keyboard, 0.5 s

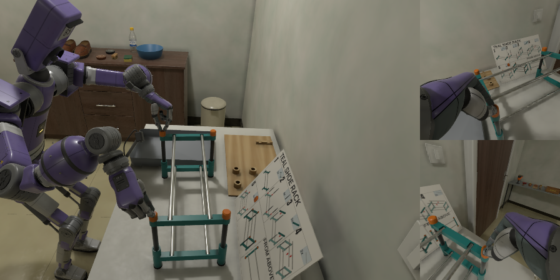R -132 582 522, 40 91 11, 25 1 -97, 0, tips 17 38 125, 16 55 125, 7 44 69, -10 41 60. L -161 582 947, 2 92 -40, -100 3 1, 0, tips 17 -40 124, 17 -57 125, 7 -44 69, -10 -40 60. Base. Camera 830, 2 56 83, 100 -4 0

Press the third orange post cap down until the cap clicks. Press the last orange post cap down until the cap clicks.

R> a11 r52 s7 z6 thumb 0 -19 3 index -1 18 2 middle 0 -1 3 ring 0 -1 4 L> a9 r53 w9 z7 thumb -1 19 3 index -2 -18 2 middle 0 0 2 ring 0 0 4
